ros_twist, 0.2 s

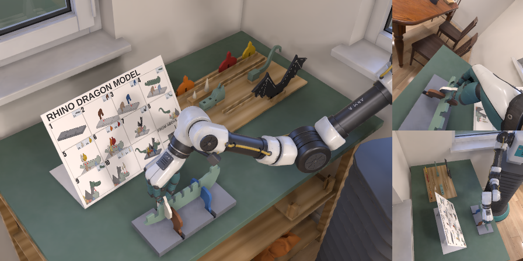R 641 -156 138, 0 1 -100, 90 43 1, 0, tips 15 36 124, 16 57 126, 6 44 71, -10 40 63, -21 39 57. Base. Camera 763 627 1152, -18 -70 -70, -98 22 3

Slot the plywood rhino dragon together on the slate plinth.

twist: {linear: {x: 0.000, y: 0.000, z: 0.000}, angular: {x: 0.00, y: 0.00, z: 0.00}}
gripper: {position: 0.002}
thumb: {thumb_x: 0.000, thumb_y: -0.008, thumb_z: 0.001}
index: {index_x: 0.000, index_y: 0.009, index_z: 0.001}
middle: {middle_x: 0.000, middle_y: 0.000, middle_z: 0.000}
ring: {ring_x: 0.000, ring_y: 0.000, ring_z: 0.000}
little: {little_x: 0.000, little_y: 0.000, little_z: 0.000}
cmd_vel: {linear: {x: 0.000, y: 0.000}, angular: {z: 0.00}}
